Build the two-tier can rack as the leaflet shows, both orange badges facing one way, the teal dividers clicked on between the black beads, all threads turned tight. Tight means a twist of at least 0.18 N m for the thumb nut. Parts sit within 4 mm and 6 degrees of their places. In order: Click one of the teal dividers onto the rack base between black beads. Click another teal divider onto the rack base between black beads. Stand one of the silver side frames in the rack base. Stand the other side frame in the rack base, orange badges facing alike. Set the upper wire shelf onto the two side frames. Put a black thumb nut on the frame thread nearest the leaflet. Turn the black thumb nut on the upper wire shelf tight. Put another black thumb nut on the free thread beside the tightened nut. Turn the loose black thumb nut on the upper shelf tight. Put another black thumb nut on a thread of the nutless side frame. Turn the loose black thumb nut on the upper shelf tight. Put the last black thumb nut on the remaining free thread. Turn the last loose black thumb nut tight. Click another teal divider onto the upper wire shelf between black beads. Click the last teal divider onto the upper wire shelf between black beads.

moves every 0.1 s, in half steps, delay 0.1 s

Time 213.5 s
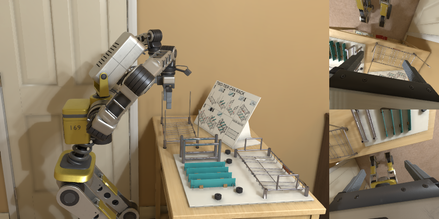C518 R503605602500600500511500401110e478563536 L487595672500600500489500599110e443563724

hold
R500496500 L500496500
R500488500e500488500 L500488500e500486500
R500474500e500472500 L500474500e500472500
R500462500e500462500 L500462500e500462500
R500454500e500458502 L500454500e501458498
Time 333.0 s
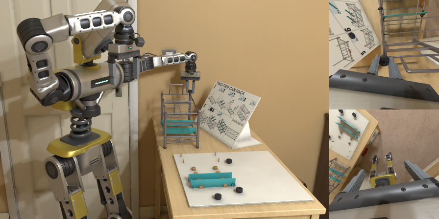C518 R465566542500600500444500417110e404524506 L538633752503600500403503524024e473582720

L502500500500550498500
L500500500500548498500
L500500500500540498500
L500500500500528498500e500508500
L502500500500514498500
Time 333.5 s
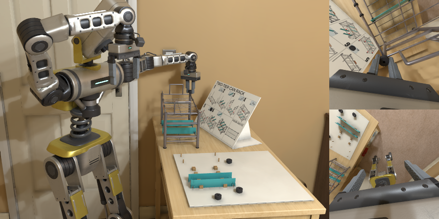C518 R465566542500600500444500417110e404524506 L538633752502600499421503561024e473581720

hold
hold
L500500500500498498512
L500500500500490498500
L500500500500458498500
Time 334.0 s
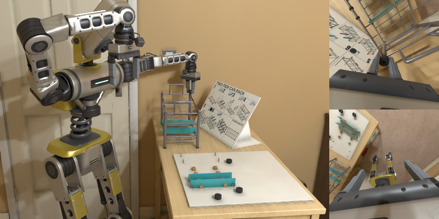C518 R465566542500600500444500417110e404524506 L538633752502600499424503565029e474582719

L500500502500426498500
L500500502500412498500
L500500502500410500500e496506499
L500500500500410500500
L500500500500416500500
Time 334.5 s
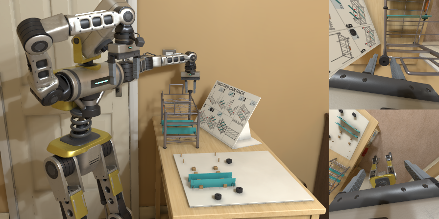C518 R465566542500600500444500417110e404524506 L539633753504600501400504507036e472582720

L498500500500446500500
L500500500
hold
hold
L500500500500502500464
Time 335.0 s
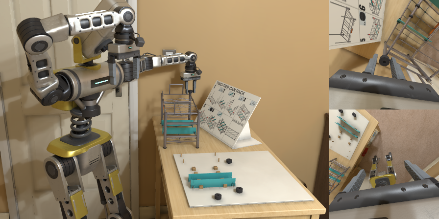C518 R465566542500600500444500417110e404524506 L539633753503600502406504467036e472582720

L500500500500508500500
L500500500500524500500
L500500500500542500500e502508500
L500500500500550500500
L500500500500548500500
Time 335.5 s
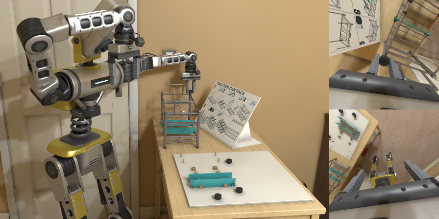C518 R465566542500600500444500417110e404524506 L538633753503600501401503484026e472582720

L500500500500538500500
L500500500500526500500
L500500500500514498500
hold
hold
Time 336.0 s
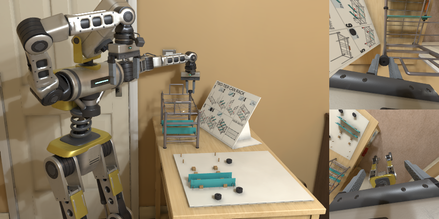C518 R465566542500600500444500417110e404524506 L539633753503600500401503515026e473582720

L500500500500498498511
L500500500500488498500
L500500500500448500500
L500500500500408500500e498502500
L500500500500390500500
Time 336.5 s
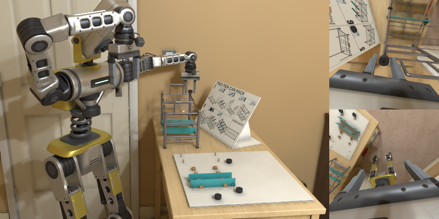C518 R465566542500600500444500417110e404524506 L538633753503600501400503498037e472582720

L500500502500386500500e501506498
L500500502500386500500
L500500500500386500500
L498500500500384500500e506502499
L500500500500384500500
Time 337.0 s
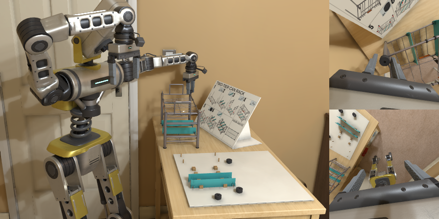C518 R465566542500600500444500417110e404524506 L538633753501600503453503412037e473582719

L500500498500386500500
L500500498500386500500e510506498
L498500500500386500500
L500500500500392500500
L500500500500432502500
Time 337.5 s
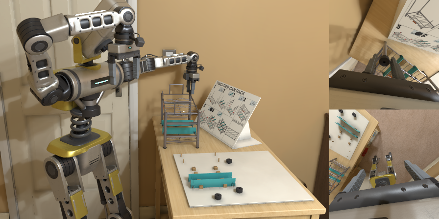C518 R465566542500600500444500417110e404524506 L538633753498600502556503417037e475583719

hold
hold
hold
L500500500500502500463
L500500500500510500500
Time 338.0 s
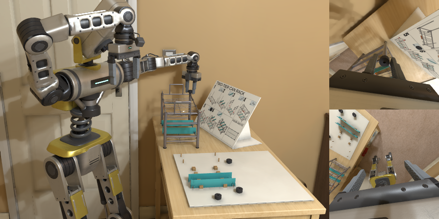C518 R465566542500600500444500417110e404524506 L538633753496600501578504437037e477583718

L498500500500544500500
L498500500502580500500e491502504
L500500500500596500500
L500500500500602500500
L500500502500604500500e492500502
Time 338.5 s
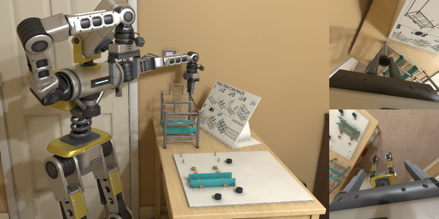C518 R465566542500600500444500417110e404524506 L538633753498600503537503407026e475583719

L500500502500604500500
L500500502502602500500e490504502
L500502502502602500500
L500502502500604498500
L500502502500604498500e494504501
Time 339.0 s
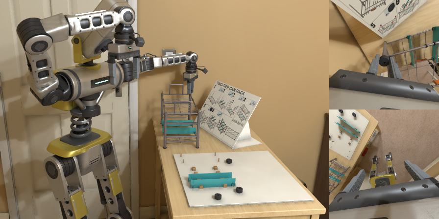C518 R465566542500600500444500417110e404524506 L538633753501600503444503417026e473583719

L500502502502602500500
L502502501502598500500
L502502501500582498500
L502500501500560498500
L502500501500542498500
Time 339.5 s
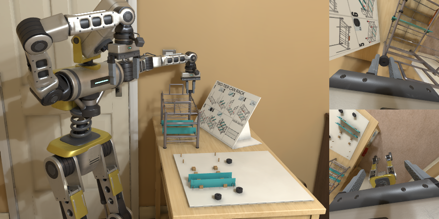C518 R465566542500600500444500417110e404524506 L538633753503600501400503493026e473582720

L502500501500528498500e500504500
L502500501500514498500
hold
hold
hold
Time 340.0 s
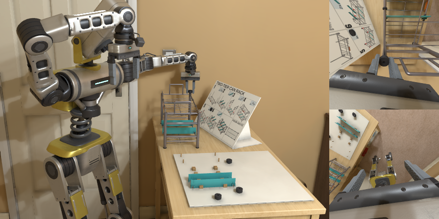C518 R465566542500600500444500417110e404524506 L538633753503600500401503516026e473582720

L500500500500500500500
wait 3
L500500502500496500511
L502500501500486498500
L502500501500448498500
L500500500500408500500
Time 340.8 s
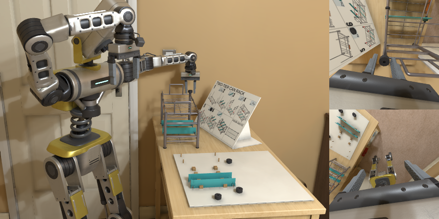C518 R465566542500600500444500417110e404524506 L539633753504600500400504507037e473582720

L500500500500390500500e500502500
L500500500500386500500
L498502500500386500500e502502500
L498500500500386500500
L500500500500384500500e510506498
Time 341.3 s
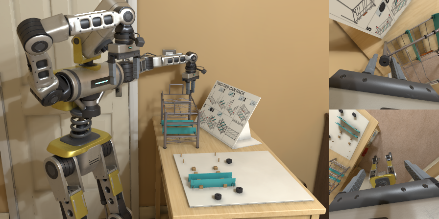C518 R465566542500600500444500417110e404524506 L538633753501600503443503418037e473582720

L500500500500384500500
L500500500500386500500
L498500499500386500500e508502498
L498500499500384500500
L500500500500392500500
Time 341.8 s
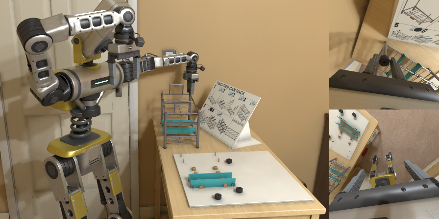C518 R465566542500600500444500417110e404524506 L538633753498600503546503412037e475582719

L500500500500434500500
L500500500500476500500
hold
hold
L500500500500504500463
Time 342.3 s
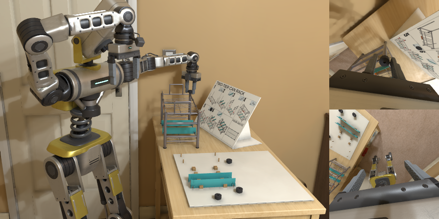C518 R465566542500600500444500417110e404524506 L538633753497600501578503438037e476582719

L500500500500512500500
L500500500500544500500e498506500
L500500500500580500500
L500500500500598500500
L500500502500602500500e492498502
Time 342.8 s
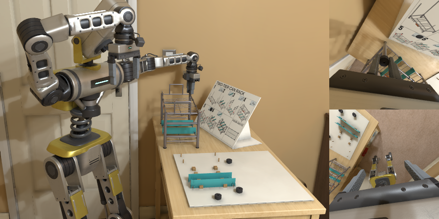C518 R465566542500600500444500417110e404524506 L538633753498600502546503411024e475583719

L500500502502602500500
L502500501502602500500
L502500500502604500500e490500502
L502500500502604500500
L502500500502604500500e494506501
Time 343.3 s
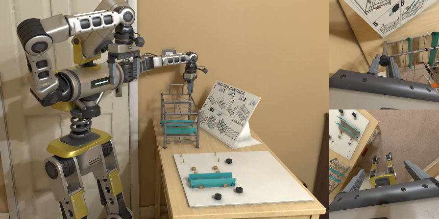C518 R465566542500600500444500417110e404525507 L538633753501600503453503412024e473582720

L502500500502604500500
L502500500500604500500
L502500500500602498500
L502500500501586498500e499500502
L502500500501564498500
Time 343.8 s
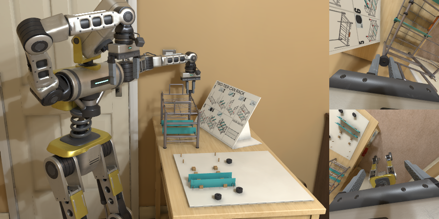C518 R465566542500600500444500417110e404524506 L538633753503600500401503484024e473581720

L502500500501542498500
L502500501501524498500
L502500501501514498500
L502500501501512498500
L502500500501512498500
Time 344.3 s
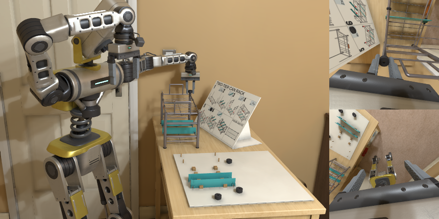C518 R465566542500600500444500417110e404524506 L538633753503600500400503509025e473581720

L502500500501512498500
hold
hold
hold
L502500501500504498521
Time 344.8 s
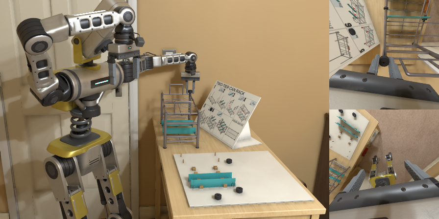C518 R465566542500600500444500417110e404524506 L538633753503600500401502514025e473581720

hold
L500500500
hold
L500486500
L500464500
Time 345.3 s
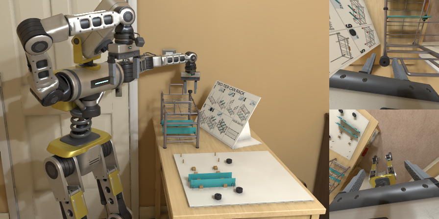C518 R465566542500600500444500417110e404524506 L539633753503600500401503515046e473581720

L502438491500496500500e504492499
L506414474500486500500e506492499
L516428440500472500500
L527474403500454500500
L534510380500442500500
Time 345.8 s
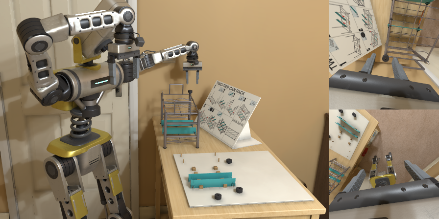C518 R465566542500600500444500417110e404524506 L541616743504600501400504500046e473579720

L534526374500438500500
L534532374498436500500e527506491
L535534376498436500500e536506487
L535534376498438500500e543502483
L533536374498440500500
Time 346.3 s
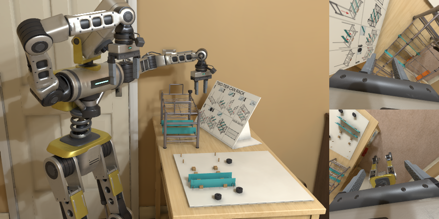C518 R465566542500600500444500417110e404525507 L551623710503600503417504445046e478580718

L531540377500440500500
L530546381500440500500
L531552385500442500500
L531556385498442499500
L533556383498442499500
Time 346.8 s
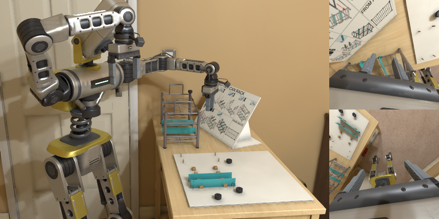C518 R465566542500600500444500417110e404524507 L560636676500600504458504409046e494579710

L533556385500442500500
L531556385500442500500e572506426
L531556385500442498500
L531554385500442498500
L529558386500442500500
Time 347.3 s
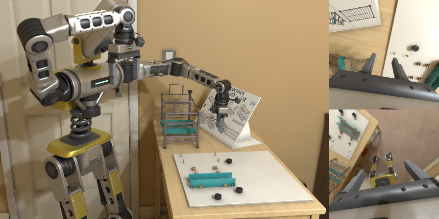C518 R465566542500600500444500417110e404524507 L569652645499600504511504401046e514581691

L530554389500446498500
L528550398500450498500
L522540416500458498500
L516528440500468498500
L510514467500482500500
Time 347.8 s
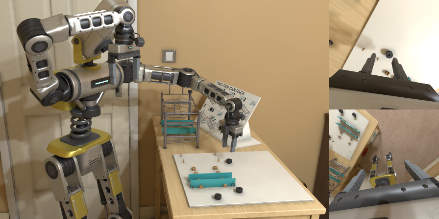C518 R465566542500600500444500417110e404524507 L576665618497600503554504416046e525589664

L503506487
hold
L500500500500500498500
hold
hold
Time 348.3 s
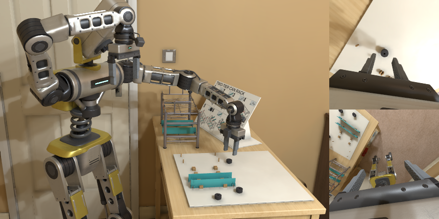C518 R465566542500600500444500417110e404524507 L577666615497600503559504419046e526591659

L500516502497500497500
L500532500495498495500
L500544500497498497500
L500546500
L500540498
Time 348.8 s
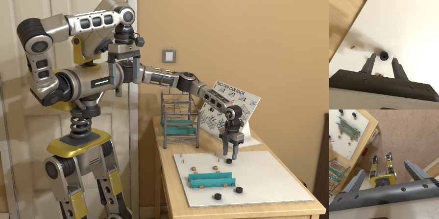C518 R465566542500600500444500417110e404524506 L577674615500600501560500420046e525593659

L500528500
L500514500
hold
hold
L500500500
L500500500500500500460
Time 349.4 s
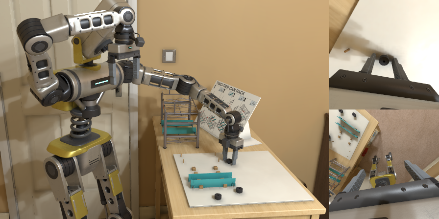C518 R465566542500600500444500417110e404524506 L577679615500600501560501420046e525596657

L500500500500500500460
L500500500500500500471
hold
L500496500
L500480500
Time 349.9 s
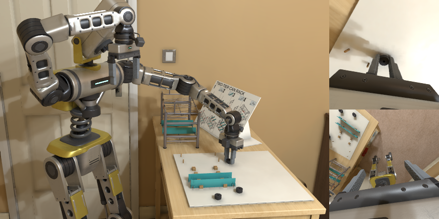C518 R465566542500600500444500417110e404524506 L577679615500600501560501420026e525597657

L500458500
L500428500
L500406500
L500390500
L500384500e502446518
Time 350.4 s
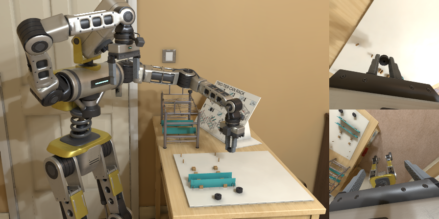C518 R465566542500600500444500417110e404524506 L577661615500600501560500420026e526590662

L500380500
L500380502
L500380500
L500382500
L500394500
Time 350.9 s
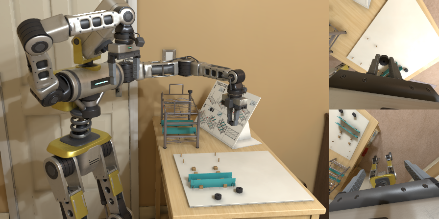C518 R465566542500600500444500417110e404525507 L577628615500600500560500420026e525576665

L500408500
L500432498
L500456498
L500480500
L500494500
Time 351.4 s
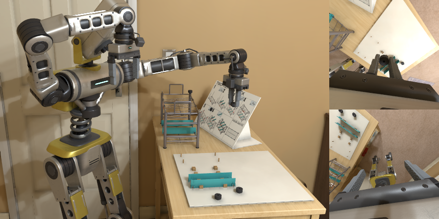C518 R465566542500600500444500417110e404525507 L577608615500600501560500420026e525568663

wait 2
B500500499
B500500493
B500500481
B500500467
L499500496 B500500454
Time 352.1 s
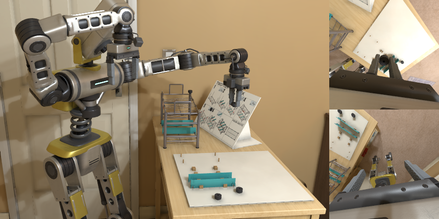C518 R464566541500600500442500418110e401525507 L577608611500600500558500418026e526567660

R498500499 B500500443
L500500498 B500500435
L500500498 B500500430
B500500428
B500500428
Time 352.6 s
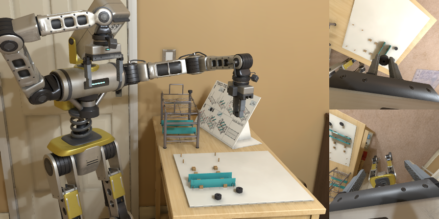C518 R447566531500600500426500433110e379525512 L573608574500600501538501408026e535567633

B500500430
R500500500 B500500436
B500500444
B500500455
L502500501 B500500467
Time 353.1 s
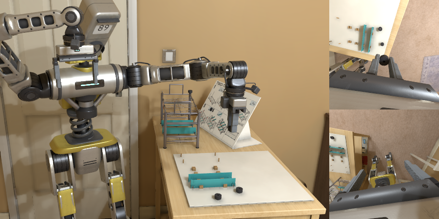C518 R426566525500600500411500454110e355525523 L559608534500600501514501401026e537567601

B500500480
L503500503
R502500501
hold
hold
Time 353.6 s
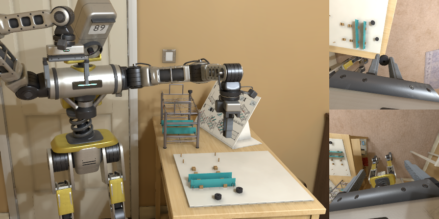C518 R421566524500600500408500460110e350525527 L554608525500600501507501400026e536567593

R500500498
hold
hold
hold
B505500500
B517500499
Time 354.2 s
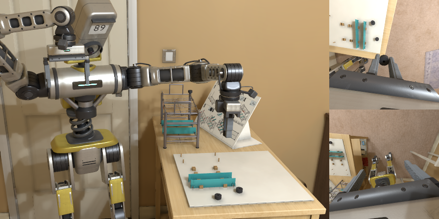C518 R421566524500600500408500460110e350525527 L554608525500600500507500400026e536567593

B532500498
B545500498
B554500498
B557500497
B556500497
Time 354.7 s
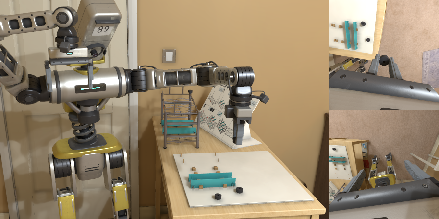C518 R428566507500600500408500460110e357525510 L561608507500600500507500400026e544567575

B551500497
B542500498
B529500499
B513500499
hold
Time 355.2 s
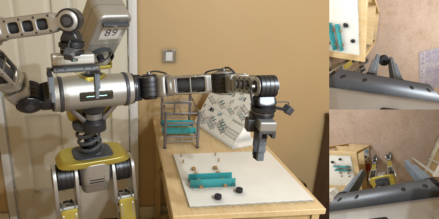C518 R437566482500600500408500461110e366525487 L570609482500600501506501400026e553567551

hold
hold
hold
hold
hold
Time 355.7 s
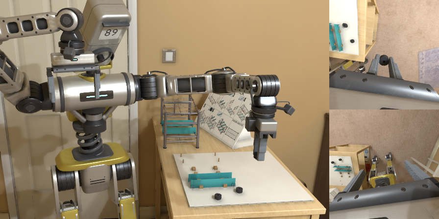C518 R437566483500600500408500461110e366525487 L570608482500600500506500400026e554567551

hold
B500500503
B500500512
B500500523
L503500503 B500500533
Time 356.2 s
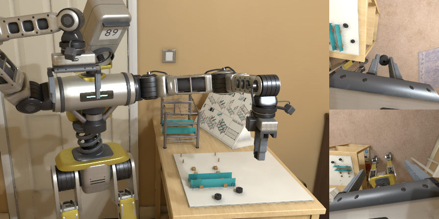C518 R438566483500600500408500460110e367525486 L571608484500600501507501400026e554567552

B500500542
R502500501 B500500551
B500500559
L500500502 B500500566
B500500571
